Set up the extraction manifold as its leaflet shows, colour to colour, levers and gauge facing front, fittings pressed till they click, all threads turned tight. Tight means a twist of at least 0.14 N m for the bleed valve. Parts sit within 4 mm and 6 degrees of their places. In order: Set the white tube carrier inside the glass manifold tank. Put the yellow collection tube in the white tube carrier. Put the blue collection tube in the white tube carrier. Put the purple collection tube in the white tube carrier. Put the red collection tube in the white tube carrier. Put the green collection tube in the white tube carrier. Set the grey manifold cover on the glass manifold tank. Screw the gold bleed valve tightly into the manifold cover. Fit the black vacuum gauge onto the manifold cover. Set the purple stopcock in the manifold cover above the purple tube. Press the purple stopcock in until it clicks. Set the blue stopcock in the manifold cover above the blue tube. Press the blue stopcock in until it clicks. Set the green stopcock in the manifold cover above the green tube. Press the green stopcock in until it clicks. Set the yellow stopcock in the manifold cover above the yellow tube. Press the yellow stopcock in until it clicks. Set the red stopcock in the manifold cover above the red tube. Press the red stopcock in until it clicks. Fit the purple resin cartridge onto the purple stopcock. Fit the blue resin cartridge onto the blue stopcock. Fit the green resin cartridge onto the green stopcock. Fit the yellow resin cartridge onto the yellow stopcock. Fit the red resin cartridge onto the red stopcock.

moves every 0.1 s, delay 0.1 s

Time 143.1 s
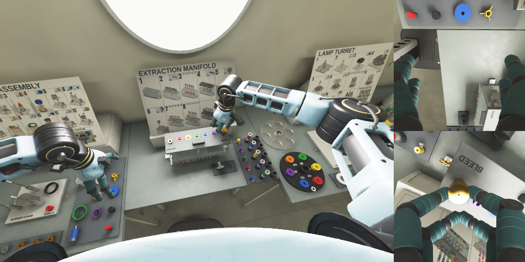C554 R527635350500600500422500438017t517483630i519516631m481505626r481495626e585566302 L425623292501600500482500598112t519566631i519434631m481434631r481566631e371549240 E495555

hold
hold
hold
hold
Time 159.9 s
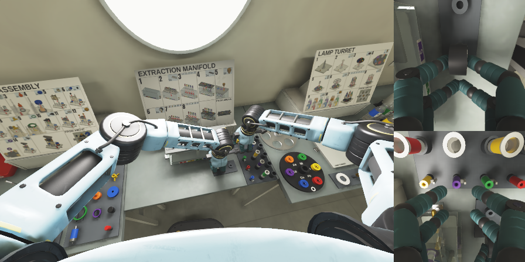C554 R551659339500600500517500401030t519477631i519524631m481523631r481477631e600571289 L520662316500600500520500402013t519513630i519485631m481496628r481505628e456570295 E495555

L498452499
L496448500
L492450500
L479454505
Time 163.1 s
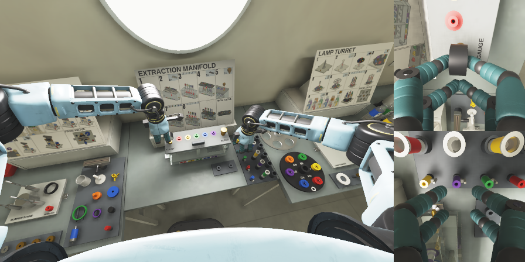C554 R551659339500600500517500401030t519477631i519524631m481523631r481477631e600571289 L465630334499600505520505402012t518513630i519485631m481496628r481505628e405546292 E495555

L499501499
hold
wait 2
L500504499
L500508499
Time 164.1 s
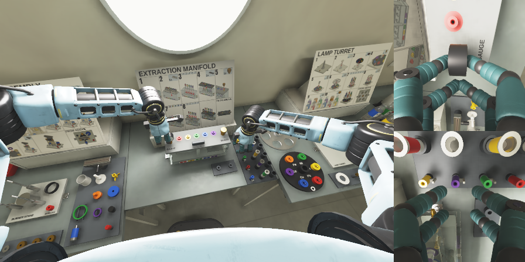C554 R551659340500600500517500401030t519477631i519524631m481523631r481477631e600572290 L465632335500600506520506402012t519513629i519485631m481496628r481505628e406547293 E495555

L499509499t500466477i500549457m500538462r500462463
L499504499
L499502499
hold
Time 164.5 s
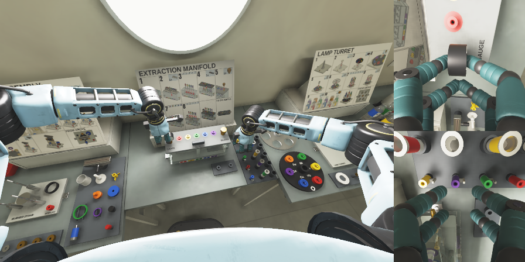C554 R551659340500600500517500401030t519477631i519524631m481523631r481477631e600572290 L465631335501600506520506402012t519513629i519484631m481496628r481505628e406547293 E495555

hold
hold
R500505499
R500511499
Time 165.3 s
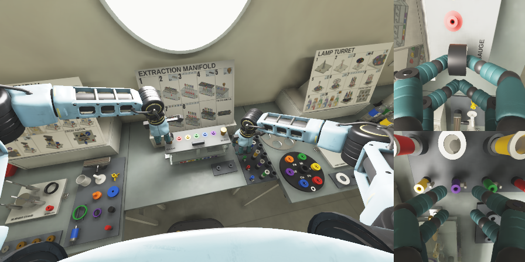C554 R551664339500600500517500401030t519477631i519524631m481523631r481477631e598574290 L465631335500600506520506402012t519513629i519484631m481496628r481505628e406546293 E495555

R500510499
R500505500
hold
hold
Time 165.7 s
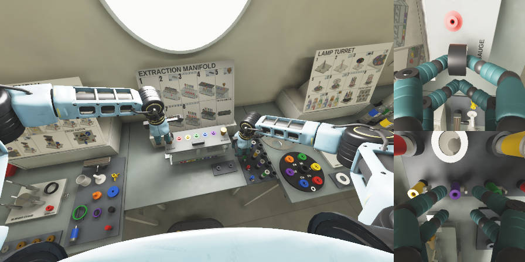C554 R551667339500600500517500401030t519477631i519524631m481523631r481477631e597575290 L465631335500600506520506402012t519513629i519484631m481496628r481505628e406546293 E495555

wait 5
R500500500
hold
hold
hold
Rt500506500i500489500m500490500r500510500
R499500499
Rt500506500i500495500m500495500r500505500
Rt500501500m500498500r500502500
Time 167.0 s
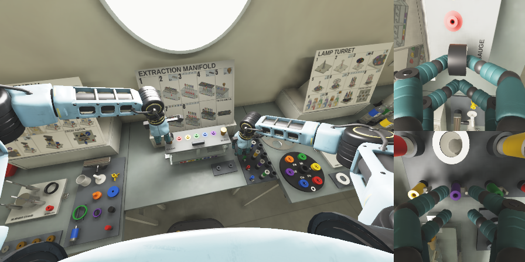C554 R552668339500600500517500401020t519481631i519517631m481517631r481483631e597576290 L465631335500600506520506402012t519513629i519484631m481496628r481505628e406546293 E495555

Rt500506498i500492497m500494498r500506498
Rt500510496i500484494m500487495r500513495
Rt500513495i500479491m500483492r500517492
hold
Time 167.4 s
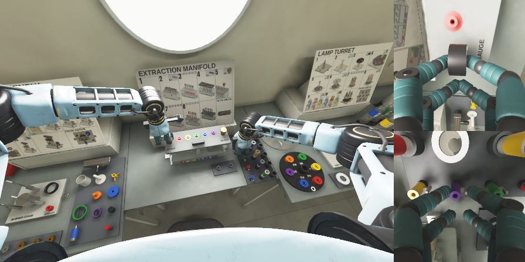C554 R551668339500600500517500401017t519483631i519516631m481511629r481489629e597576290 L465631335500600506520506402012t519513629i519484631m481496628r481505628e406546293 E495555

Rt500509497i500485494m500496498r500504498
Rt500506498i500490497m500501501r500499501
hold
hold
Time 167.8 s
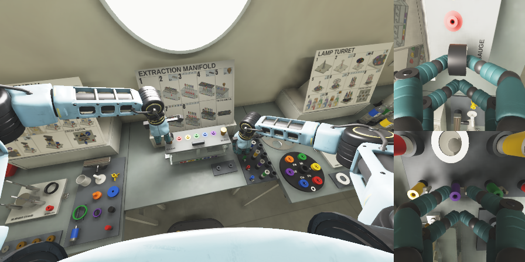C554 R551668339500600500517500401017t519483631i519516631m481507628r481494627e597576290 L465631335500600506520506402012t519513629i519484631m481496628r481505628e406546293 E495555

Ri500489496
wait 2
R500491499 Lt500481491i500531483m500523484r500477484
R499481499 L499501499t500501500i500501500m500499500r500499500
R498464499e511482500 L499492499t500502500i500498500m500498500r500502500
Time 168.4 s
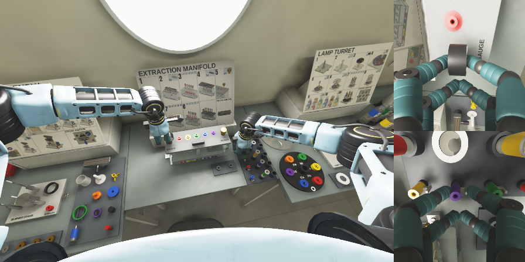C554 R552667339500600500517500401017t519483631i519517631m481508628r481493628e597575290 L465631335500600506520506402013t519513629i519484631m481495628r481505628e406546292 E495555

R497450500 L499482499t500504500i500496500m500496500r500504500
R493439500i500488495m500498499r500501499 L498473497t500508501i500493500m500489501r500512501
R487433500t500508498i500486495m500496499r500503499 L495470492t500510501i500493500m500487502r500514502
R479432501t500509497i500484494m500495498r500505498 L486474480499500500500t500507501i500496500m500488502r500513502
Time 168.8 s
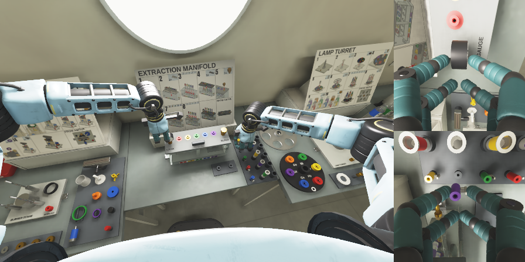C554 R551654339500600500517500401017t519483631i519516631m481508628r481493628e601569289 L464627334499600506520506402022t519518630i519480631m481490628r481510628e405544291 E495555

R471433503t500511496i500482493m500493497r500507497 L475480468t500502501i500499500m500492502r500508502
R461439505500499500500t500512496i500481492m500492496r500508496 L465485456498500499500m500495501r500505501
R452446507t500513495i500479491m500490495r500510495 L458489446
R444457508 L453492440497500500500m500498500
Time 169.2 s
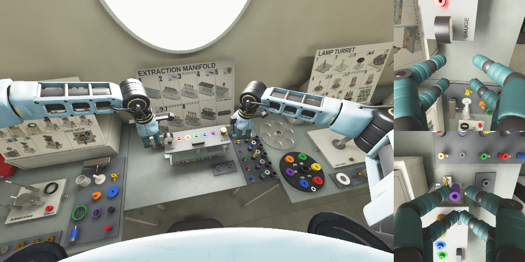C554 R541632341500600500517500401016t519483631i519516631m481506628r481494628e600563292 L457619325500600505520505402032t519524631i519476631m481478631r481523631e396540286 E495555

R439469508 L452495437497500500500e453500443
R441485508500499500500 L452498437497500500500
R446501507 L454501439497500500500
R459515505 L461505446497500500500
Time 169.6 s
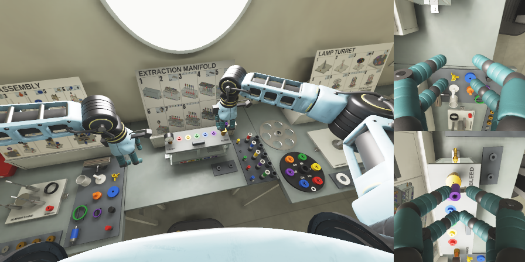C554 R524623344500600500518500402016t519484631i519516631m481506628r481494628e589561301 L442618306500600503520503402032t519524631i519476631m481477631r481523631e382540268 E495555

R471524503 L470508456497500500500
R484525502 L481511471
R493521501 L491512484
L497510493
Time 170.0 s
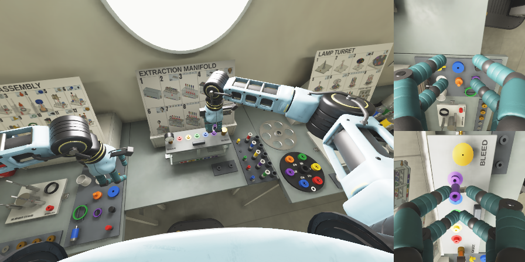C554 R515629346501600500518500402016t519484631i519516631m481506628r481494628e579564305 L433621294501600501520501402032t519524631i519476631m481476631r481523631e373545251 E495555

R501507500 L500506497
hold
hold
hold
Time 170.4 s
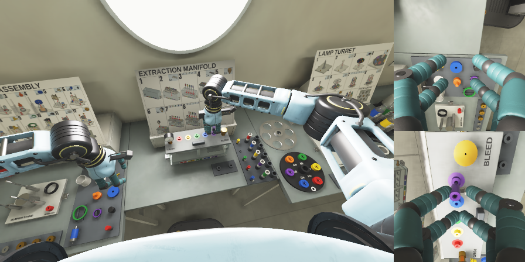C554 R514632346500600500518500402016t519484631i519516631m481506628r481494628e578565304 L432623293500600500520500402032t519524631i519476631m481476631r481523631e373546249 E495555

hold
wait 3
R502499498 L503499500
hold
hold
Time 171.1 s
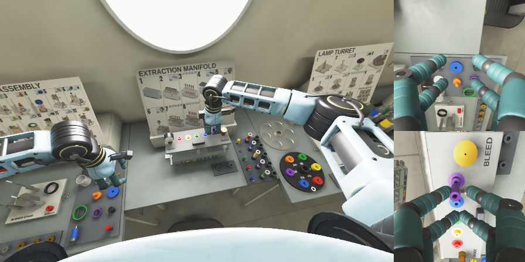C554 R514632346500600500518500402016t519484631i519516631m481506628r481494628e578566304 L432623293500600500520500402032t519524631i519476631m481476631r481523631e373546249 E495555

hold
L501500499
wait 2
R501503500499501502500
R502506501498501504500
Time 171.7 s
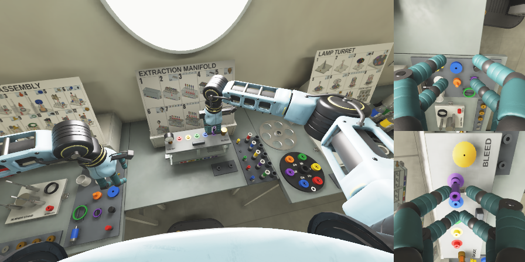C554 R514632346500600500518500402016t519484631i519516631m481506628r481494628e578565304 L432623293500600500520500402032t519524631i519476631m481476631r481523631e373546250 E495555

R502509500498501504500
R502509500
R501507499
hold
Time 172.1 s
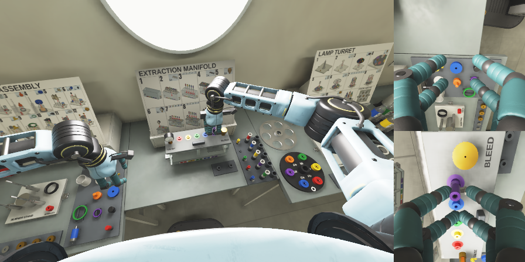C554 R515634346497600498517499402016t519484631i519516631m481506628r481494628e579567304 L432623293500600500520500402032t519524631i519476631m481476631r481523631e373546250 E495555

hold
R501500499
hold
hold
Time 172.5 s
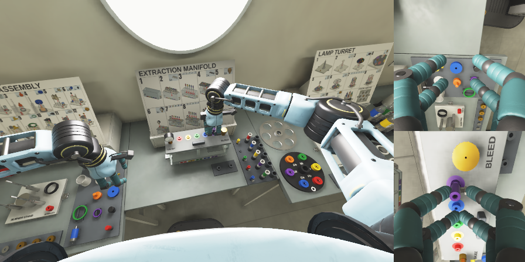C554 R515635346496600498517499402016t519484631i519516631m481506628r481494628e579567304 L432623293500600500520500402032t519524631i519476631m481476631r481523631e373546250 E495555

R501500499t500506498i500489496m500495498r500505498
Rt500499500i500499500m500501500r500501500
Rt500498500i500502500m500502500r500498500
R501498499t500496500i500504500m500504500r500496500
R501492499t500495500i500506500m500509501r500490501
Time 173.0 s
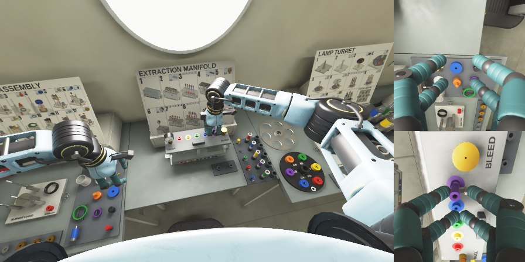C554 R515635346497600498517499402020t519481631i519518631m481508628r481493628e579567304 L432623293500600500520500402032t519524631i519476631m481476631r481523631e373546250 E495555

R501485499t500495500m500511502r500489502
R501479499t500499500i500503500m500510502r500490502
R501478499m500507502r500493502
R501483499r500495501
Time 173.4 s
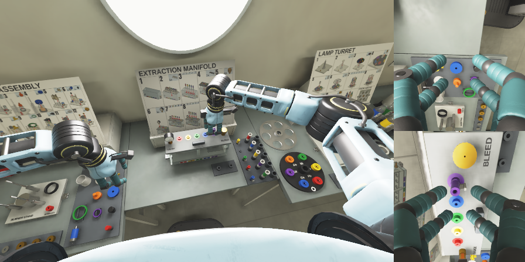C554 R515631346496600499517499402029t519477631i519522631m481518630r481482630e580566304 L432623293500600500520500402032t519524631i519476631m481476631r481523631e373546250 E495555

Rm500503501r500497501
hold
R500498499
hold
